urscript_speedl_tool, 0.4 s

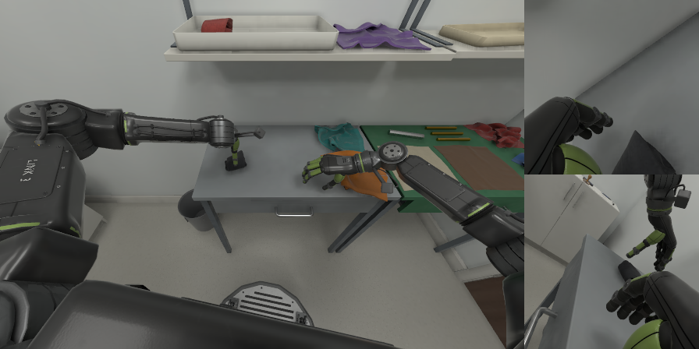R 183 475 359, -37 93 7, -91 -37 16, 62, tips 15 8 124, 21 85 126, 4 85 125, -13 86 121, -28 88 109. L -104 455 498, -1 99 13, 11 13 -98, 95, tips 15 8 124, 21 -101 126, 4 -102 126, -13 -102 122, -28 -101 104. Base. Head 10 50. Camera 1305, 0 77 64, 100 0 0

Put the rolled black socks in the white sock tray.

speedl(in_tool([0.000, 0.000, 0.000, 0.00, 0.00, 0.00]), a=5) # right
rq_move(91) # right
set_thumb([0.000, 0.000, 0.000]) # right
set_index([0.000, 0.000, 0.000]) # right
set_middle([0.000, 0.000, 0.000]) # right
set_ring([0.000, 0.000, 0.000]) # right
set_little([0.000, 0.000, 0.000]) # right
speedl(in_tool([0.002, -0.008, 0.023, -0.01, -0.08, -0.58]), a=5) # left
rq_move(0) # left
set_thumb([0.000, 0.003, -0.002]) # left
set_index([0.000, -0.003, 0.000]) # left
set_middle([0.000, -0.004, 0.000]) # left
set_ring([0.000, -0.003, -0.001]) # left
set_little([0.000, -0.003, -0.002]) # left
set_base([0.000, 0.000, 0.000])
set_head([0.00, 0.00])
